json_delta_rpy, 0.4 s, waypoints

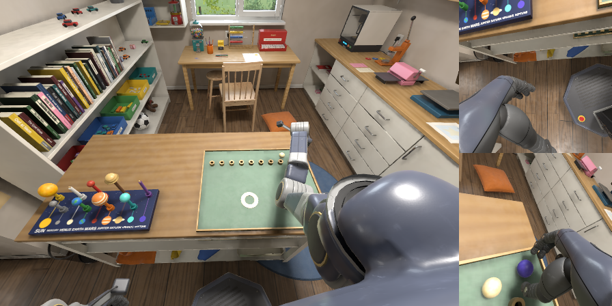R 509 -629 64, 0 1 -100, 36 -93 -1, 50, tips 15 14 124, 24 79 125, 6 80 125, -10 40 66, -21 39 59. L 187 213 136, -52 -9 -85, -84 -14 53, 96, tips 15 12 123, 21 -106 124, 4 -106 125, -13 -107 122, -28 -104 102. Base. Head -26 48. Camera 103 -37 728, 60 -30 -74, -45 -90 0

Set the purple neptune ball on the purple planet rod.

{"right": {"position": {"x": -0.6, "y": -5.7, "z": -1.3}, "rotation": {"roll": -0.6, "pitch": -0.1, "yaw": -1.0}, "thumb": {"thumb_x": 0.1, "thumb_y": -0.5, "thumb_z": 0.2}, "index": {"index_x": 0.0, "index_y": 0.1, "index_z": 0.0}, "ring": {"ring_x": 0.0, "ring_y": 0.1, "ring_z": 0.0}, "little": {"little_x": 0.2, "little_y": 0.1, "little_z": 0.0}}, "left": {"position": {"x": -0.2, "y": 0.4, "z": -0.1}}, "head": {"pan": 0.1, "tilt": -0.1}}
